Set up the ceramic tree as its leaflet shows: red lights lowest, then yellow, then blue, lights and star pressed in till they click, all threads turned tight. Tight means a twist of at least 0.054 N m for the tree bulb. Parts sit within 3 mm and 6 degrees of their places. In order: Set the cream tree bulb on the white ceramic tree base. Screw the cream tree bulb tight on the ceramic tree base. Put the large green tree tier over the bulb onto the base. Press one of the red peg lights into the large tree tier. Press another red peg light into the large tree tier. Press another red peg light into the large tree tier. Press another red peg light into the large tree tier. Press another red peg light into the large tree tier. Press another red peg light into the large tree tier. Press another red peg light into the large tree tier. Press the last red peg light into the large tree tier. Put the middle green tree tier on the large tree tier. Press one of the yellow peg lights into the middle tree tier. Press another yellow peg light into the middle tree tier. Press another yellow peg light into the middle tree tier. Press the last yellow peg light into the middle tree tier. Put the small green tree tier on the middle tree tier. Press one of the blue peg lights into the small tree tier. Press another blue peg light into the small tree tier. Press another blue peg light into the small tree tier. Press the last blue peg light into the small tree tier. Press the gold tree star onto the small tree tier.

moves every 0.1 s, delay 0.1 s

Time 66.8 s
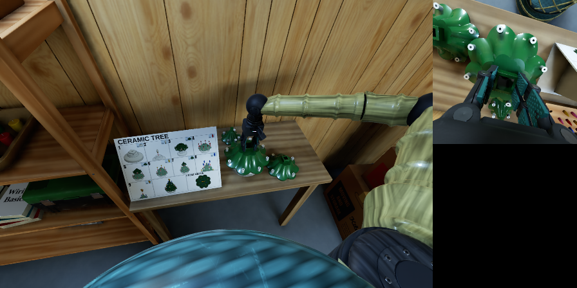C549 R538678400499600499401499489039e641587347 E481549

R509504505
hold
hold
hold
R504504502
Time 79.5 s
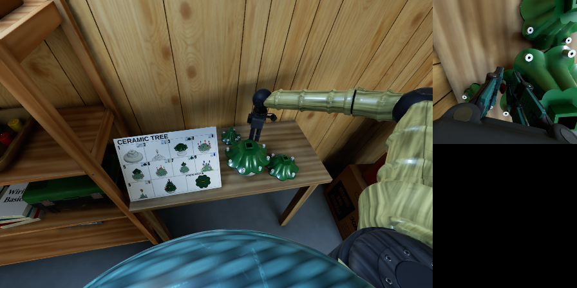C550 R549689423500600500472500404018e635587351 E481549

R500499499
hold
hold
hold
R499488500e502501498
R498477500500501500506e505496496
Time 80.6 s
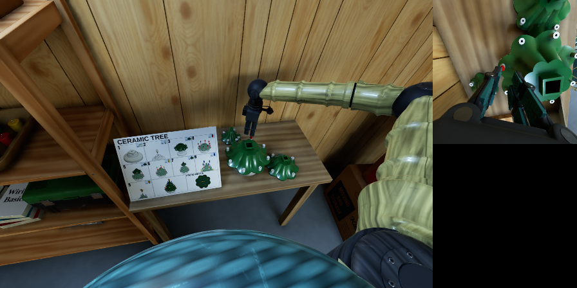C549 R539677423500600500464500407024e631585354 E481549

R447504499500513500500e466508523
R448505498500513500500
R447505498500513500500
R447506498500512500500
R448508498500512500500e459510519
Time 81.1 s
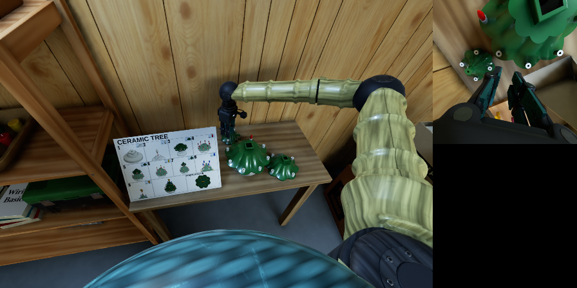C550 R511679422501600499442500418024e611588368 E481549

R448509499501513501500
R448509498501513501500
R448508498500512500500
R449508498500512500500
R448509499501513500500e455513510
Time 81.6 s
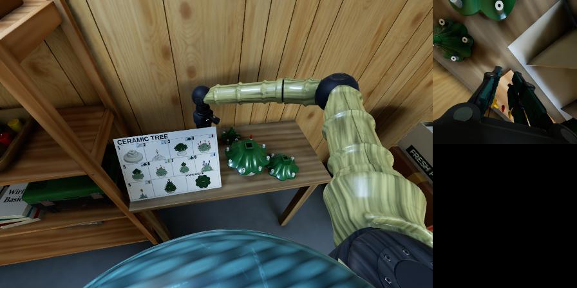C550 R482684422500600499424500435024e587592377 E481549

R449509499501513500500
R449509498501512501500
R448508498501512501500
R448509498500512500500
R448509498500513500500
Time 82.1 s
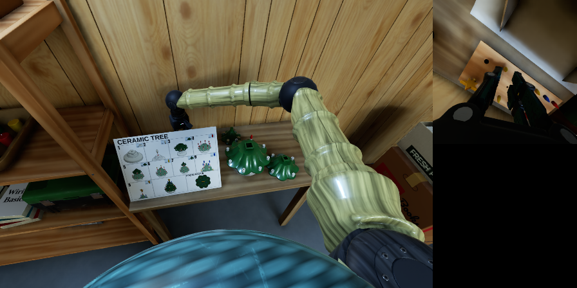C550 R454689422500600499411500455024e562598382 E481549

R448509499501513500500e452513497
R449509499501512501500
R454508499501511501500
R460506499501509500500
R470505499501507500500
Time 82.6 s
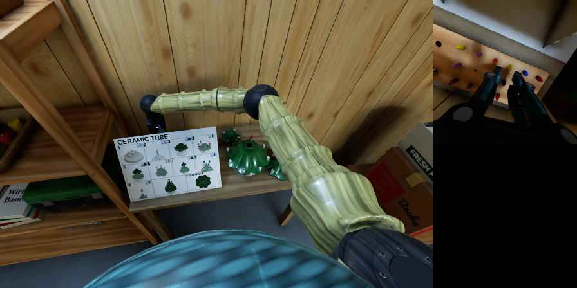C550 R426694421500600499403500477024e534604381 E481549

R481504500501505501500
R492501500
hold
R500499500
hold
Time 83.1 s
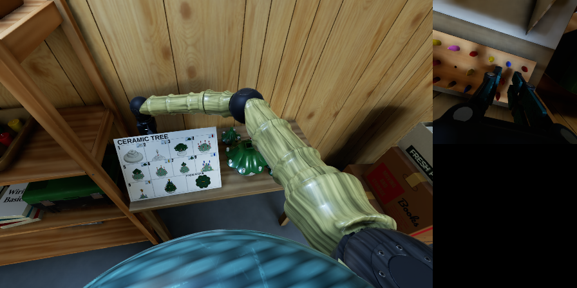C550 R417696421500600499401500484024e524605379 E481549

R500502500
R500510501
R500517501500500499500
R499519500
R499516499501500500500
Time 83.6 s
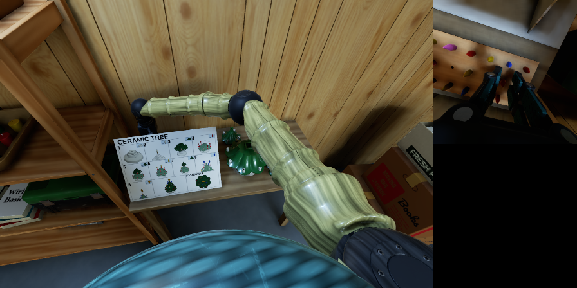C550 R417700422500600499401500484024e523607378 E481549

R500509499
R501502500
R500500500
R500500500500500500476
hold
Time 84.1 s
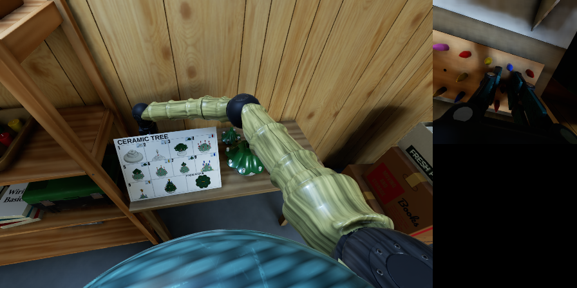C550 R417705422500600500401500484024e522610377 E481549

hold
hold
hold
hold
R500489500
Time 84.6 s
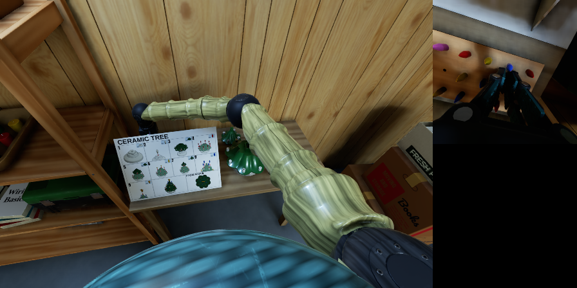C550 R417705422500600500401500484010e522610377 E481549

R501478500
R508469500500503500500
R518467499499507500500
R532471501499511500500e538485509
R543480501499513500500e548491507
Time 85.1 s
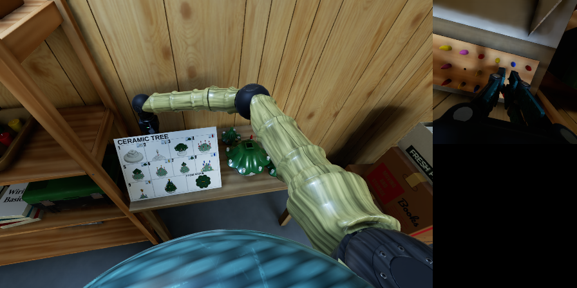C549 R422691421500600501400500491010e529602380 E481549

R549486501499513500500
R551489500499513499500
R551492500499513499500
R551493501499513499500
R551493501499513499500
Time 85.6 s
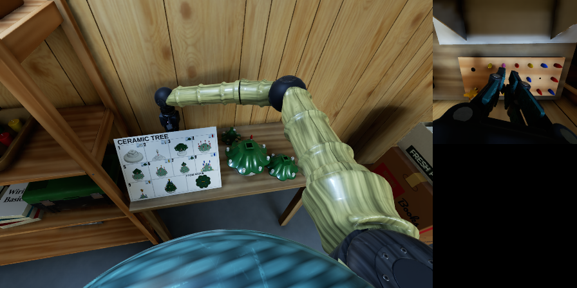C549 R449684422500600501401500516010e556597383 E481549

R551493500499513500500e548497494
R551493500499513500500
R551494500500513499500
R551493500500513499500
R551494500499513500500
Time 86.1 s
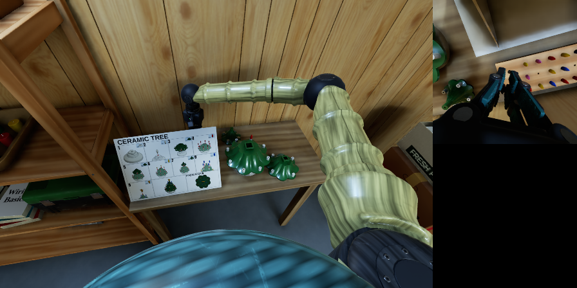C550 R477680421500600501408500540010e582593379 E481549

R550494499499513500500e544496485
R550494498499513499500e543498483
R550495497500513499500
R550496496500512500500
R546497494500511500500
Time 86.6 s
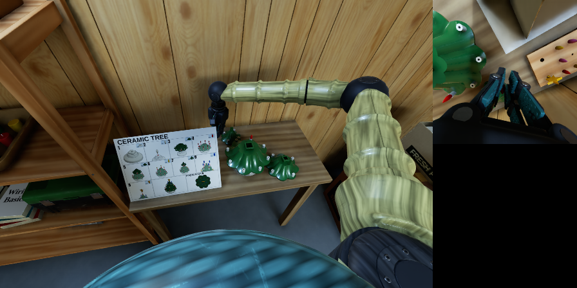C550 R505677420500600500421500561010e607590370 E481549

R540497495499510500500
R529498496499508499500
R519499497500505499500
R509500499500502499500
hold
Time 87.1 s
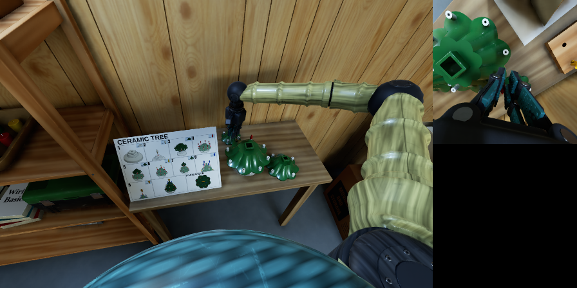C550 R522676418500600500431500572010e622588361 E481549

R500500499
hold
hold
hold
R501504502
R503509504500501500500e501506499
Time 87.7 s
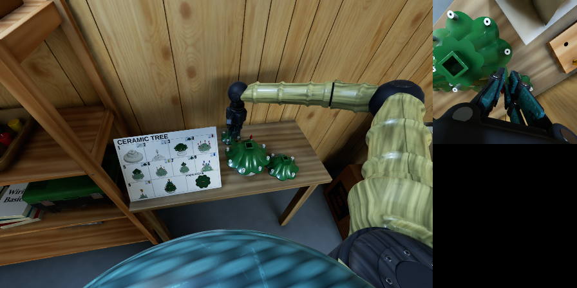C550 R522677418500600500431500572010e623588361 E481549

R504512503e502508498
R503513502
R500513501
R499512499
R499509499
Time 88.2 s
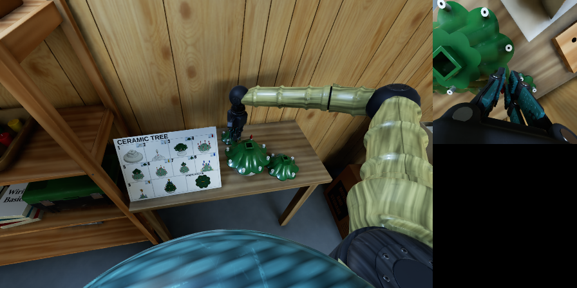C550 R523683419500600500431500573010e622591361 E481549

R500507500
R499505501499500499500
R498504501496500498500
R498505502495500498500
R498505502495500498500
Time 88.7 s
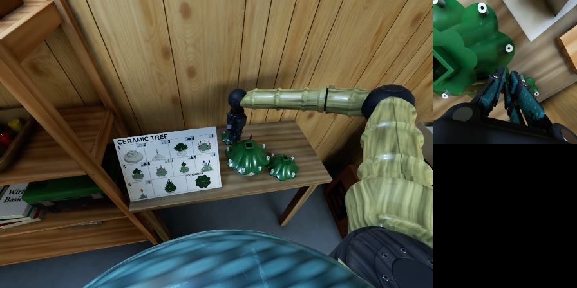C549 R523686420502600497431503573010e620592362 E481549

R499505502496500498500
R499506501497499498500
R499507501498499498500
R499507500499500499500
R500508500
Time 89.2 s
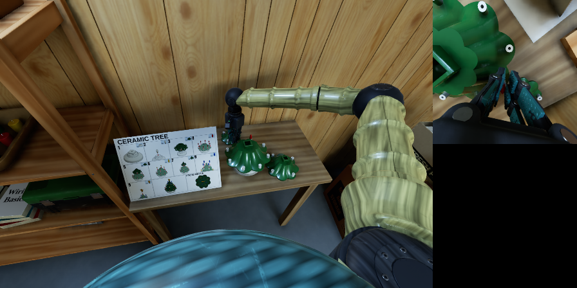C549 R523689421506599490431511572010e615593365 E481549

R500509500499500500500
hold
hold
hold
R500501499502500502500
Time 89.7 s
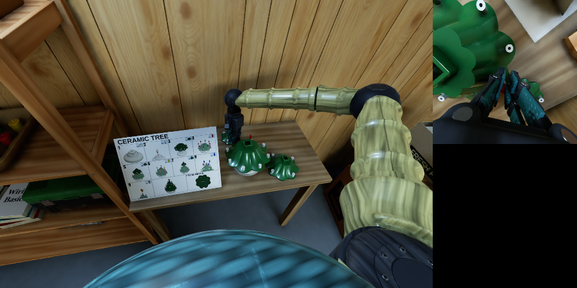C549 R523690421507599489432513572010e614593366 E481549

R500497499505500503500
R501496498506500504500
R501496498506500504500
R500497498504500503500
R500498499503500502510
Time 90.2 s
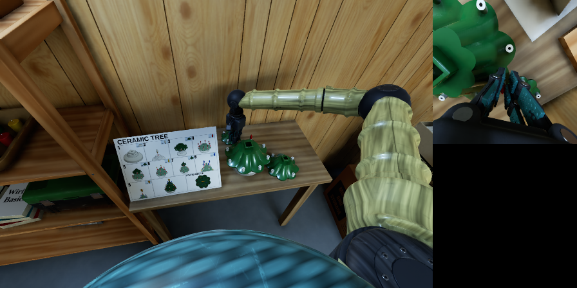C549 R523688420502600497431503573010e619592363 E481549

R499499499502500501507
hold
hold
hold
R500500500
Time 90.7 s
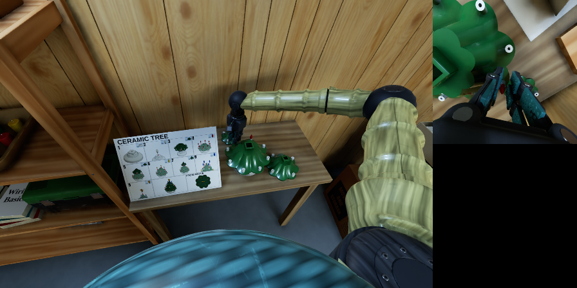C550 R523688419500600500431500573018e621592361 E481549

R500500500
hold
hold
R500488500
R498477500499499500506e504495498
R489473499499495501500
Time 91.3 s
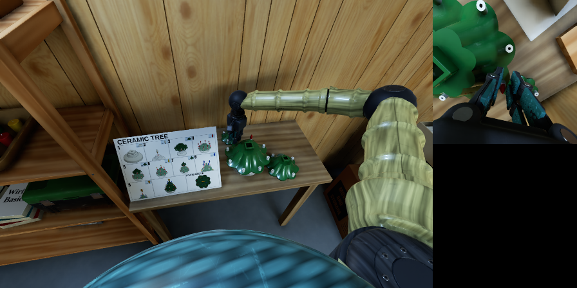C550 R524686419500600500431500573018e622591361 E481549

R477477498498490502500
R463487500497487502500
R453498499496484502500
R448506498496483502500e460509521
R448509498497484503500e459513519
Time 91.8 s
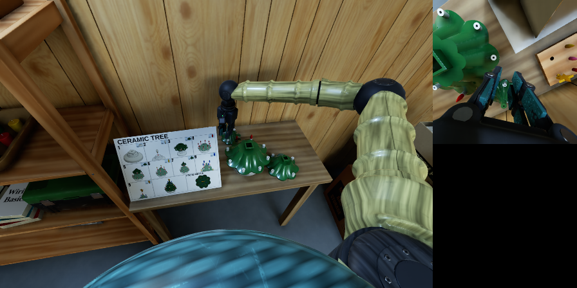C550 R509677419497600495418500558024e613590367 E481549

R448511496497485503500
R449512496496484502500
R448512496496484501500
R449512496497485501500
R449513494497484501500e452513510
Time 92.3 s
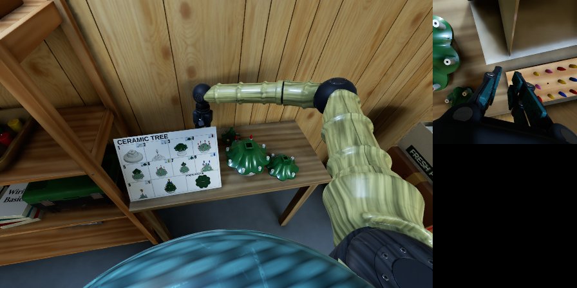C550 R480683418496599486405501530024e588595377 E481549

R450513494497484501500e449517508
R450513495497485501500
R449512496497485501500
R454512495497485500500
R459511495498487500500
